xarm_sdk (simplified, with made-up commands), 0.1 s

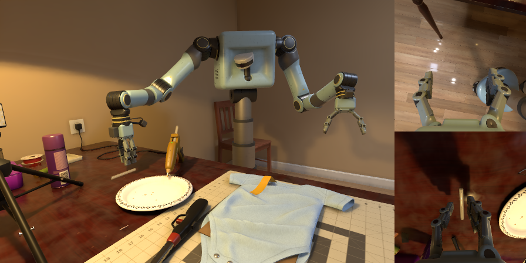R 448 -610 797, 0 2 -100, 71 71 2, 31. L 490 249 849, 35 -26 -90, -59 -81 0, 104. Camera 1249 -423 1044, -98 11 -19, 12 99 -5
right.set_servo_cartesian([448.2, -609.7, 797.0, 179.1, -0.7, 135.0])
right.set_gripper_position(255)
left.set_servo_cartesian([489.6, 249.2, 849.1, 179.7, -25.6, -35.8])
left.set_gripper_position(850)

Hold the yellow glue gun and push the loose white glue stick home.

right.set_servo_cartesian([454.4, -611.0, 779.5, 179.1, -0.5, 134.8])
right.set_gripper_position(257)
left.set_servo_cartesian([489.4, 249.1, 849.1, 179.7, -25.6, -35.8])
